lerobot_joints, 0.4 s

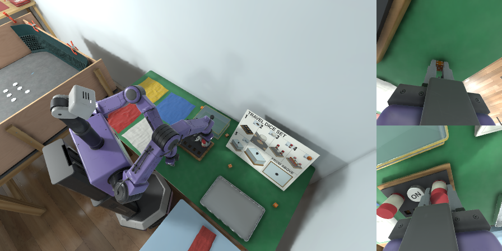R joints 130 -6 9 83 11 -55 18, 566 -154 63, 0 -1 -100, 16 -99 1, 39. L joints 115 -16 59 94 -45 -63 68, 328 -135 21, -1 1 -100, -68 -74 0, 18. Torso joints 681. Base. Camera 198 -580 1146, 28 46 -84, 82 -57 -4
{"right_j1.pos": 130.3, "right_j2.pos": -6.5, "right_j3.pos": 8.6, "right_j4.pos": 83.3, "right_j5.pos": 10.7, "right_j6.pos": -54.5, "right_j7.pos": 18.4, "right_grip.pos": 42, "left_j1.pos": 115.3, "left_j2.pos": -16.4, "left_j3.pos": 58.9, "left_j4.pos": 93.6, "left_j5.pos": -44.5, "left_j6.pos": -63.4, "left_j7.pos": 68.0, "left_grip.pos": 19, "t1.pos": 680.6, "forward.pos": 0.0, "left.pos": 0.0, "turn_left.pos": 0.0}

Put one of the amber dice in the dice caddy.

{"right_j1.pos": 131.0, "right_j2.pos": -6.4, "right_j3.pos": 8.7, "right_j4.pos": 83.6, "right_j5.pos": 10.9, "right_j6.pos": -55.0, "right_j7.pos": 18.5, "right_grip.pos": 60, "left_j1.pos": 115.3, "left_j2.pos": -16.4, "left_j3.pos": 58.9, "left_j4.pos": 93.7, "left_j5.pos": -44.6, "left_j6.pos": -63.4, "left_j7.pos": 68.1, "left_grip.pos": 13, "t1.pos": 680.6, "forward.pos": 0.0, "left.pos": 0.0, "turn_left.pos": 0.0}
